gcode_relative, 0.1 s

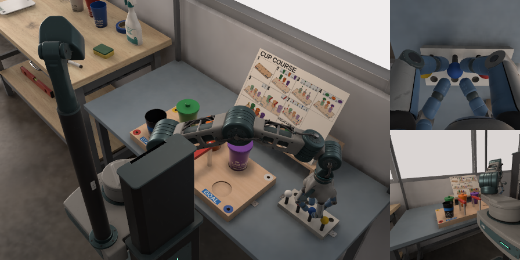R -424 -448 58, 0 0 -100, 72 -70 0, 31, tips 0 -26 156, 24 0 155, 0 24 155, -24 0 155. Base. Camera -794 437 1226, 55 -49 -68, -67 -74 0

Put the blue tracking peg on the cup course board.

G91 G1 X-0.1 Y-0.2 Z-3.0 A0.0 B0.0 C0.0 S24.1
M100 (thumb) 0.0 -1.5 0.1
M100 (index) -1.0 0.0 0.0
M100 (middle) 0.0 1.2 0.0
M100 (ring) -1.2 0.0 0.0
